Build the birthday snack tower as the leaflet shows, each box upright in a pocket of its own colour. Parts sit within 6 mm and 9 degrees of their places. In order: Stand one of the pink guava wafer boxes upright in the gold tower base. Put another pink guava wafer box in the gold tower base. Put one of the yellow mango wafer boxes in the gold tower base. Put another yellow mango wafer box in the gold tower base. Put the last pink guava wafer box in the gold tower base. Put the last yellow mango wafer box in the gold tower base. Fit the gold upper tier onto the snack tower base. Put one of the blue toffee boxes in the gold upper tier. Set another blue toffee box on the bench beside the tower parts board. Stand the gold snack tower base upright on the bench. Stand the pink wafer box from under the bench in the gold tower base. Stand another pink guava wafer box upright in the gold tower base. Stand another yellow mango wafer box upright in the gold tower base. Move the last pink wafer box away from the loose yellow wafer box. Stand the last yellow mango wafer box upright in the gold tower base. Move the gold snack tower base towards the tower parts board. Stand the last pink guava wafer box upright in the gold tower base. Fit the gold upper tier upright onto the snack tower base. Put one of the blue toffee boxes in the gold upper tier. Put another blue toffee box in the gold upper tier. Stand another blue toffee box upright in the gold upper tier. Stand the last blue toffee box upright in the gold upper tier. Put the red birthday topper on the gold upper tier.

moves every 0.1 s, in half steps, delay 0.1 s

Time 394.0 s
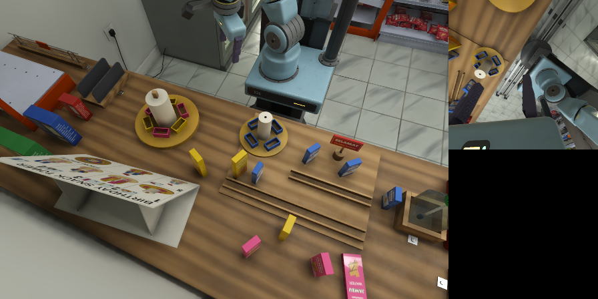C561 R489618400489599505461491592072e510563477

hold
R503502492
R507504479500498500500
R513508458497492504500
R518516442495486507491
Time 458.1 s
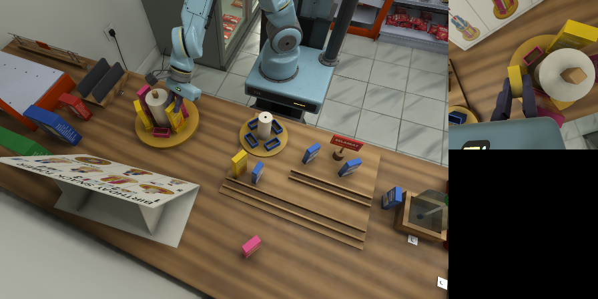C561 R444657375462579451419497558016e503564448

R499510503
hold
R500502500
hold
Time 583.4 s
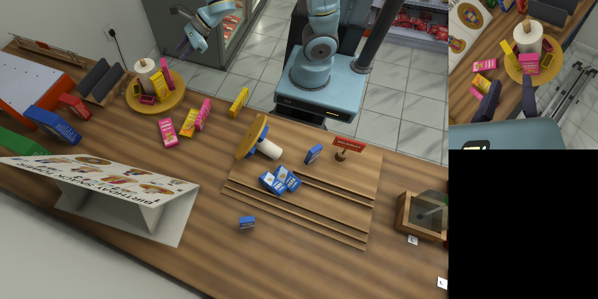C561 R449647426425558467460500592036e544559447

R531528454501464497500
R527530455501464497500
R522532455501464497500
R519534457501466497500
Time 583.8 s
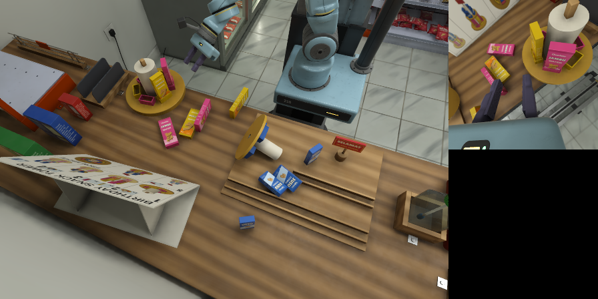C561 R456652416437558449437499578036e541560447

R515534459501466497500
R516536461504464498500e454518512
R516536461504464498500
R517536462502466499500
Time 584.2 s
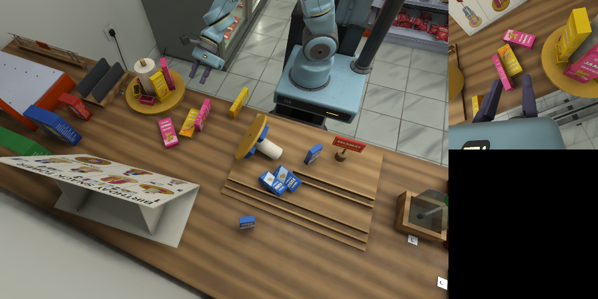C561 R459660407453560435419500558036e532564449

R515534463502468499500
R516532465502470499500
R515530468499478498500
R512524474499488498500
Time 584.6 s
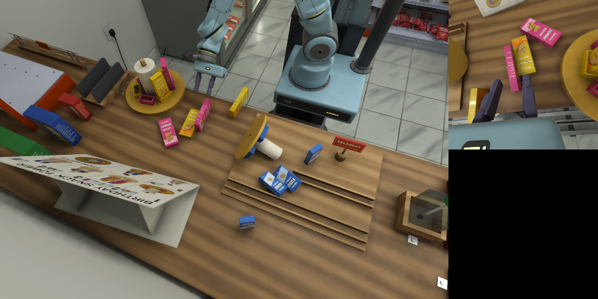C561 R463667398471562427407499537036e522568449

R508516485
R504508491
hold
hold
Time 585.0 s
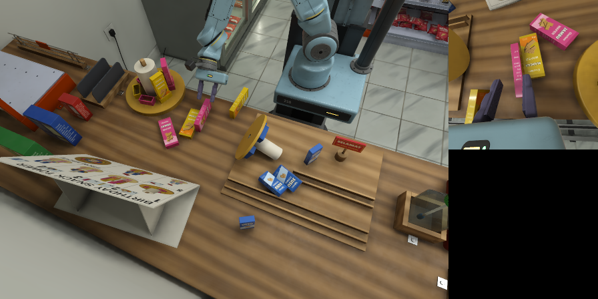C561 R465671394475562425405500532036e518570448

R500500500
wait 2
R501508502
R502520504
R501532502
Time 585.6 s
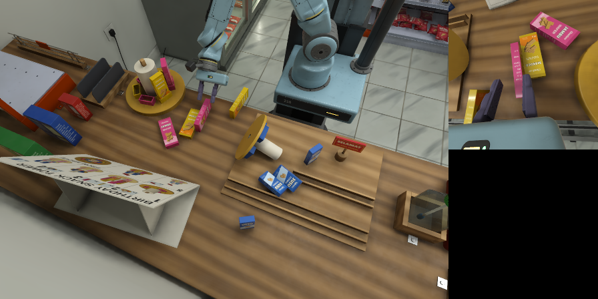C561 R465673394475562425405500532036e518571448

R501538502501500502500
R503542501
R504540500
R504530498
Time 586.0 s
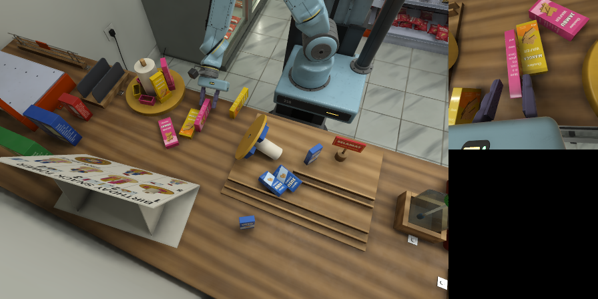C561 R466681395475562426405499532036e511575448

R506520499
R504510500
R502504499
hold
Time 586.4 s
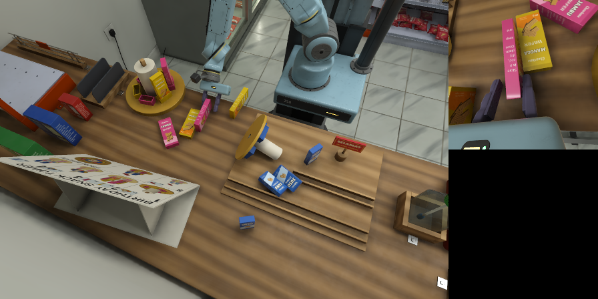C561 R467685395475562426405499532036e508578448

hold
R500500500500500500464
hold
hold
hold
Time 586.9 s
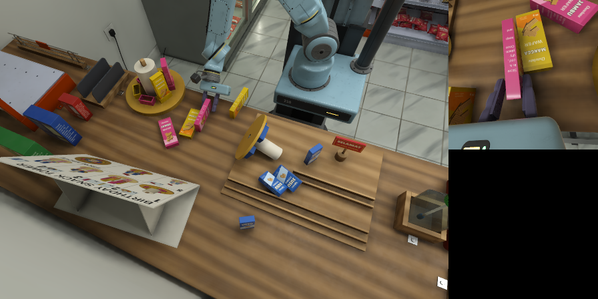C561 R467685394475562426405499532024e508578447

hold
hold
hold
hold
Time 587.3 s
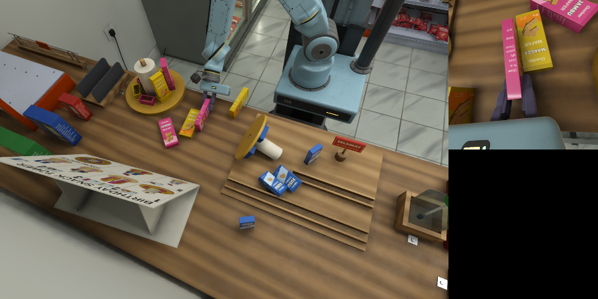C561 R467685394475562426405499532016e508578447

R500486500
R500468500
R503442501500502500500
R501426502502506499500e569456504
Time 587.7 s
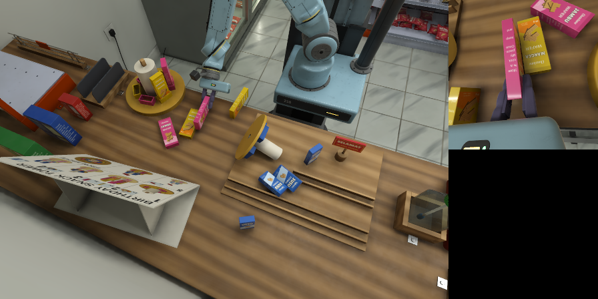C561 R467680394475562426405499532016e510576448

R496424502504518498500
R493436504504530498500
R493450504505534497500
R492458506507536496500
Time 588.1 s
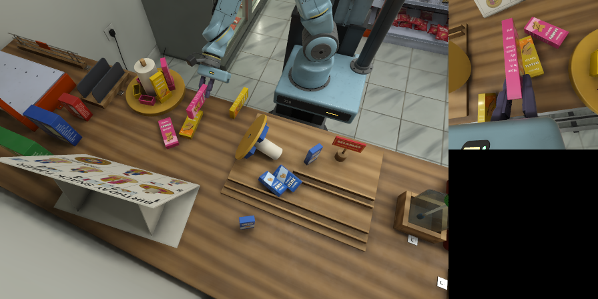C561 R466665395464564432411500547016e526566447

R492466506507536496500
R493472508507536496500
R494474510506536495500
R491474509506536495500
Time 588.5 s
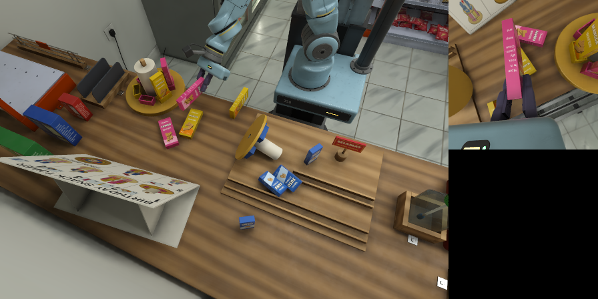C561 R464658397450569447427499568016e538561443

R491472509506536495500
R492474511505536493500
R492474511505536493500
R490476512505534493500
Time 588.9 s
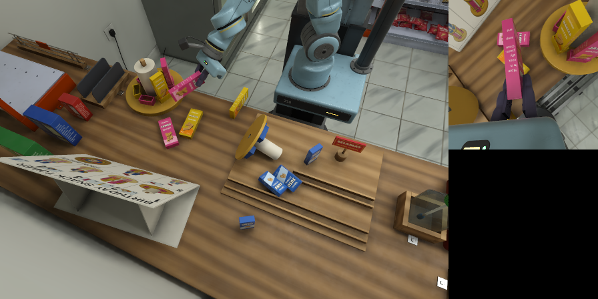C561 R462652399441573466448499586016e546559441

R492476511504534491500
R490476512504534491500
R490476512504534491500
R488476512504536489500
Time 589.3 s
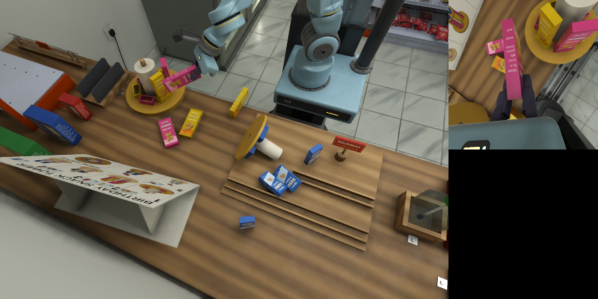C561 R460647401440578484472498596016e549558441

R488478512504534489500
R488480512504534489500
R489480514501534488500
R489482514501534488500
